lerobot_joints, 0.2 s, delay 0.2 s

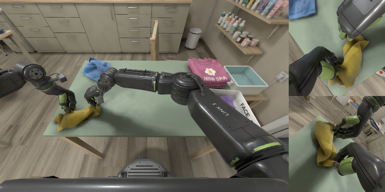R joints 78 -11 -93 63 90 -45 -16, 428 257 24, 0 5 -100, 7 100 5, 2, tips 16 42 122, 20 59 125, 4 59 125, -12 53 122, -27 55 110. L joints 83 75 -91 102 92 -79 21, 377 373 47, -59 -4 -81, -80 14 58, 0, tips 16 -43 122, 21 -59 125, 4 -57 124, -12 -54 122, -28 -56 109. Torso joints 359. Base. Head 0 52. Camera 98 4 521, 62 0 -79, 0 -100 0
{"right_j1.pos": 77.5, "right_j2.pos": -11.3, "right_j3.pos": -93.2, "right_j4.pos": 62.6, "right_j5.pos": 90.0, "right_j6.pos": -44.5, "right_j7.pos": -15.9, "right_grip.pos": 2, "right_thumb_x.pos": 15.9, "right_thumb_y.pos": 42.0, "right_thumb_z.pos": 122.2, "right_index_x.pos": 20.4, "right_index_y.pos": 58.6, "right_index_z.pos": 125.4, "right_middle_x.pos": 3.8, "right_middle_y.pos": 58.8, "right_middle_z.pos": 124.9, "right_ring_x.pos": -12.3, "right_ring_y.pos": 53.2, "right_ring_z.pos": 121.5, "right_little_x.pos": -27.2, "right_little_y.pos": 55.2, "right_little_z.pos": 109.6, "left_j1.pos": 83.1, "left_j2.pos": 75.2, "left_j3.pos": -91.4, "left_j4.pos": 102.0, "left_j5.pos": 91.9, "left_j6.pos": -78.9, "left_j7.pos": 21.3, "left_grip.pos": 0, "left_thumb_x.pos": 16.3, "left_thumb_y.pos": -42.7, "left_thumb_z.pos": 121.6, "left_index_x.pos": 21.1, "left_index_y.pos": -58.6, "left_index_z.pos": 124.9, "left_middle_x.pos": 4.4, "left_middle_y.pos": -56.9, "left_middle_z.pos": 124.2, "left_ring_x.pos": -12.2, "left_ring_y.pos": -53.9, "left_ring_z.pos": 122.0, "left_little_x.pos": -27.9, "left_little_y.pos": -56.2, "left_little_z.pos": 109.2, "t1.pos": 359.4, "forward.pos": 0.0, "left.pos": 0.0, "turn_left.pos": 0.0, "pan.pos": -0.1, "tilt.pos": 51.9}

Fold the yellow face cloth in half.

{"right_j1.pos": 82.8, "right_j2.pos": -4.4, "right_j3.pos": -93.4, "right_j4.pos": 76.9, "right_j5.pos": 79.8, "right_j6.pos": -44.7, "right_j7.pos": 8.3, "right_grip.pos": 0, "right_thumb_x.pos": 17.3, "right_thumb_y.pos": 57.1, "right_thumb_z.pos": 115.9, "right_index_x.pos": 20.2, "right_index_y.pos": 45.9, "right_index_z.pos": 120.6, "right_middle_x.pos": 4.5, "right_middle_y.pos": 53.3, "right_middle_z.pos": 123.1, "right_ring_x.pos": -12.3, "right_ring_y.pos": 53.2, "right_ring_z.pos": 121.5, "right_little_x.pos": -27.2, "right_little_y.pos": 55.2, "right_little_z.pos": 109.6, "left_j1.pos": 85.6, "left_j2.pos": 80.9, "left_j3.pos": -88.0, "left_j4.pos": 108.7, "left_j5.pos": 90.5, "left_j6.pos": -76.3, "left_j7.pos": 21.6, "left_grip.pos": 0, "left_thumb_x.pos": 17.2, "left_thumb_y.pos": -57.7, "left_thumb_z.pos": 115.6, "left_index_x.pos": 20.4, "left_index_y.pos": -47.8, "left_index_z.pos": 120.8, "left_middle_x.pos": 4.3, "left_middle_y.pos": -53.1, "left_middle_z.pos": 122.3, "left_ring_x.pos": -12.2, "left_ring_y.pos": -53.8, "left_ring_z.pos": 122.0, "left_little_x.pos": -27.9, "left_little_y.pos": -55.7, "left_little_z.pos": 109.2, "t1.pos": 359.6, "forward.pos": 0.0, "left.pos": 0.0, "turn_left.pos": 0.0, "pan.pos": -0.1, "tilt.pos": 51.9}
